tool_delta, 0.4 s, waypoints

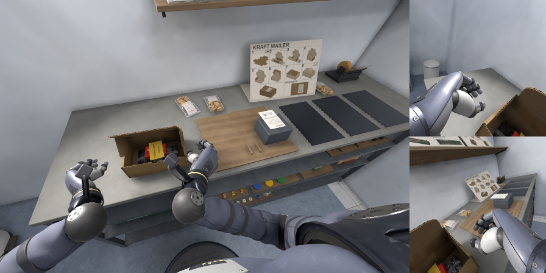R -32 443 318, -40 54 74, 82 -15 55, 18, tips 15 31 124, 21 63 125, 3 63 125, -13 64 122, -28 66 109. L -340 453 263, 3 54 84, 99 11 -10, 18, tips 15 -30 124, 21 -63 126, 4 -63 125, -12 -63 122, -28 -66 109. Base. Head -16 50. Camera 1421, 0 77 64, 100 0 0

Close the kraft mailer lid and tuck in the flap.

R515499481498499471523t500488500i500512500m501512500r500511500l500512500 L499472517477502514543t500523500i500477500m500479500r500478500l500478500 B500500500 E500500
